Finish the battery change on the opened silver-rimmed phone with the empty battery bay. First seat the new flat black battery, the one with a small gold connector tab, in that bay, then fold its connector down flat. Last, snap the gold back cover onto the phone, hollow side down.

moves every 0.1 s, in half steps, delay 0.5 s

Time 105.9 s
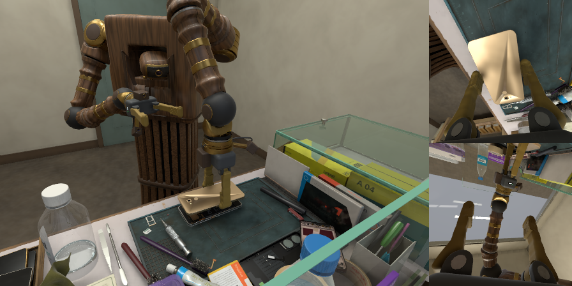C525 R470549395572500430570500572095e371578470 L505591366502600500550499413073e481473405

L500504498504500501500
L501508494508500502500
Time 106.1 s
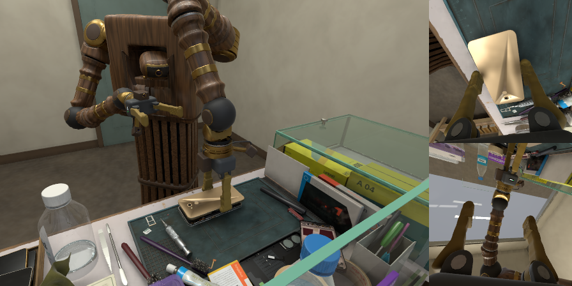C525 R470549395572500430570500572095e371578470 L505592366502600500551499414073e481473404

L501514496510500502500
L500514498508500502500
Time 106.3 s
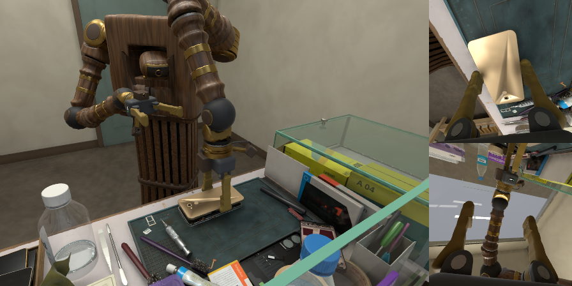C525 R470549395572500430570500572095e371578470 L505592366502600500551499414073e481473404

L501512502
hold
L502504507
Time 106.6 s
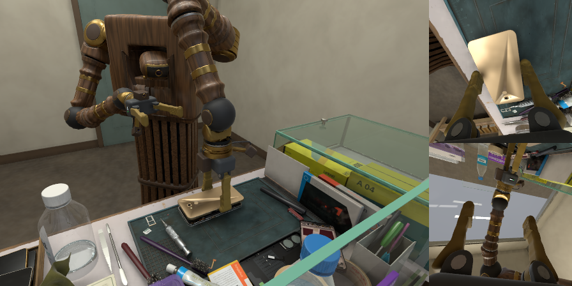C525 R470549395572500430570500572095e371578470 L505593366501600501551500414073e480475404

L504500509
L503500511
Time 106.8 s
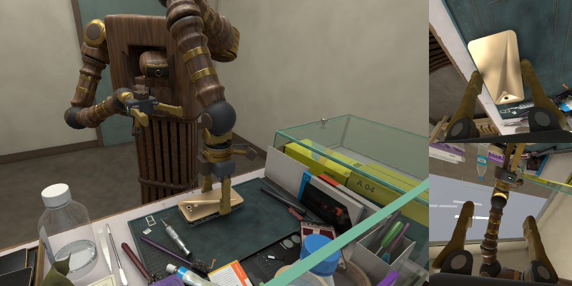C525 R470549395572500430570500572095e371578470 L505594365501600504551503414073e480476403

L503498511
L504500509498498501500
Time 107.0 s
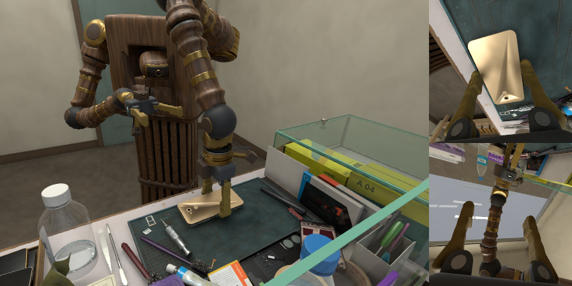C525 R470549395572500430570500572095e371578470 L505595365501600506551505414073e480478402

L504502509497498503500
L502502509
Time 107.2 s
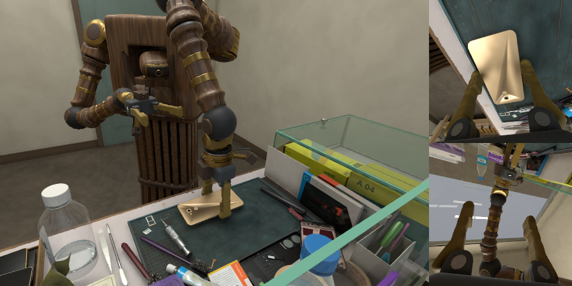C525 R470549395572500430570500572095e371578470 L505595365501600506551505414073e480478402

L502502509497500503500
L500504508494500499500
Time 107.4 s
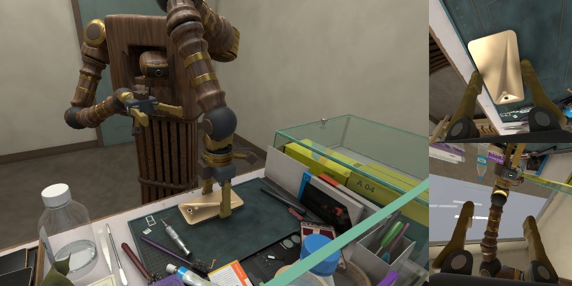C525 R470549395572500430570500572095e371578470 L505595366501600506551505414073e481478402

L501506506492500498500
L501506506493500496500
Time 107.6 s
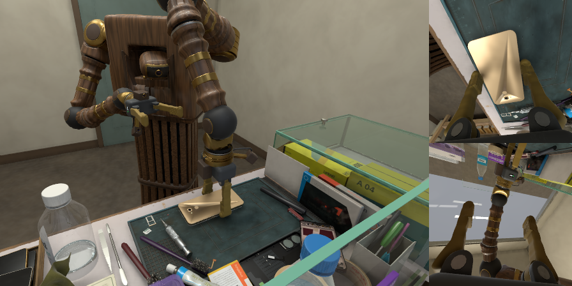C525 R470549395572500430570500572095e371578470 L505596366500600505551504414073e482477402

hold
hold
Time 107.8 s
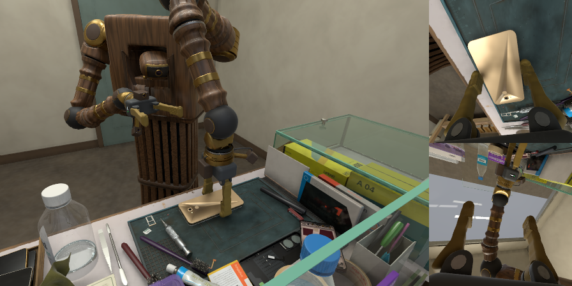C525 R470549395572500430570500572095e371578470 L505596366499600504551504414073e483476402

hold
hold
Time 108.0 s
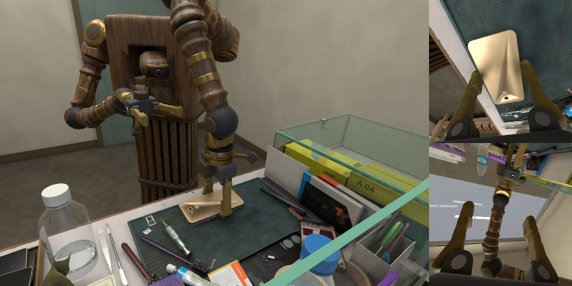C525 R470549395572500430570500572095e371578470 L505596367500600502551502414073e483476402

L501504504498500500510
L501504504498500500509
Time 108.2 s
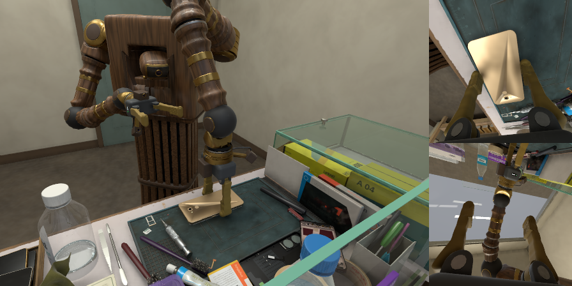C525 R470549395572500430570500572095e371578470 L505596367501600501551500414073e483475402

hold
L501502504
L501494504
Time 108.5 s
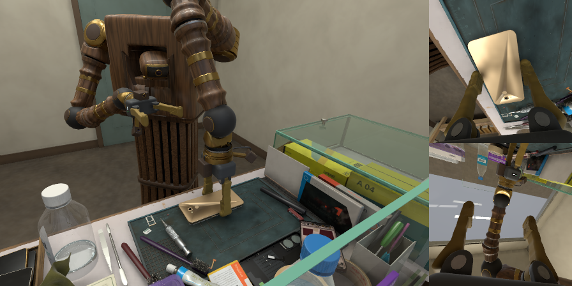C525 R470549395572500430570500572095e371578470 L505596367501600500551500414073e483475402

L500480502500500502500
L492470498
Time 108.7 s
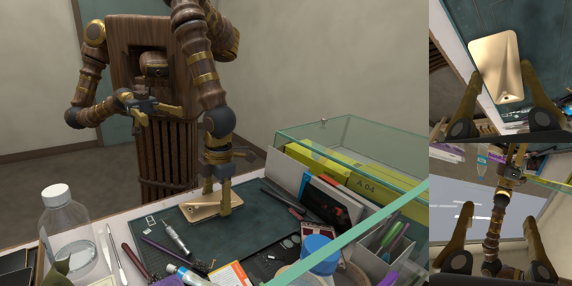C525 R470549395572500430570500572095e371578470 L505596367501600500551500414082e483475402

L483470492
L482480491
L487490493
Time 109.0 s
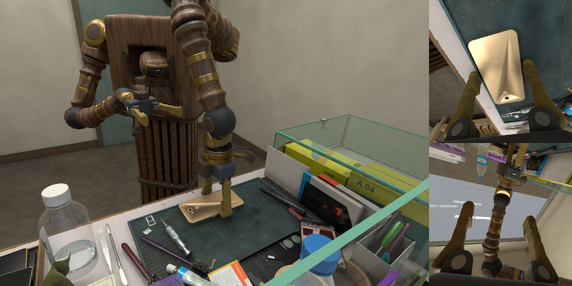C525 R470549395572500430570500572095e371578470 L505596367501600500551500414082e483475402

hold
hold
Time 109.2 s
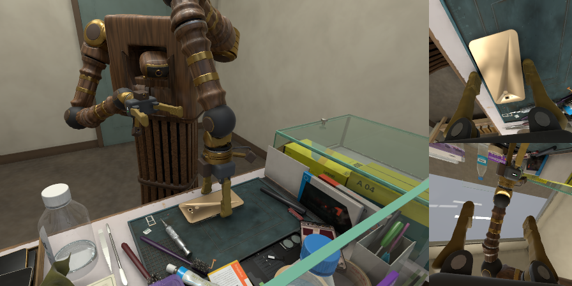C525 R470549395572500430570500572095e371578470 L505595367500600500551500414082e483474403

L501498502
hold
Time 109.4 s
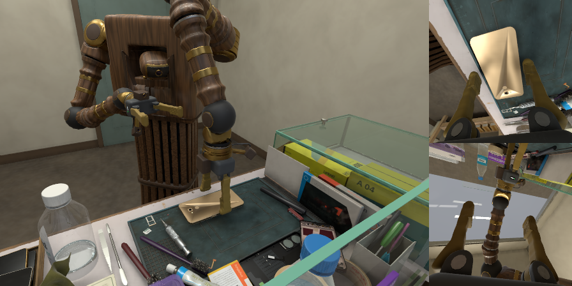C525 R470549395572500430570500572095e371578470 L503593366500600500551500414082e481473404

L501498502498500500460
L501498502498500500460
